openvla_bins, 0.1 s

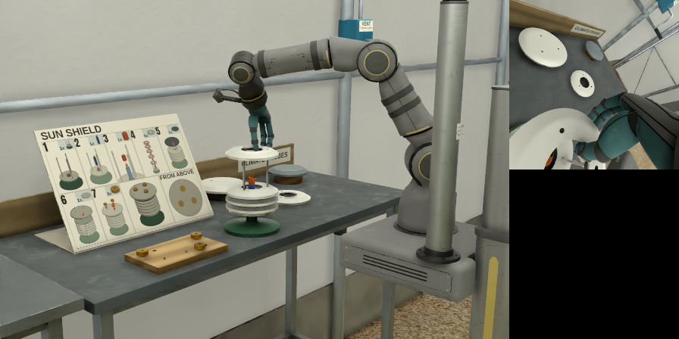R 16 -58 1660, 2 100 4, 48 -4 88, 35, tips 13 16 104, 20 63 105, 6 63 105. Base. Camera 1355, 0 -98 -22

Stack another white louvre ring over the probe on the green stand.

128 138 130 128 128 128 62 128 128 128 128 128 128 128 128 128 128 128 128
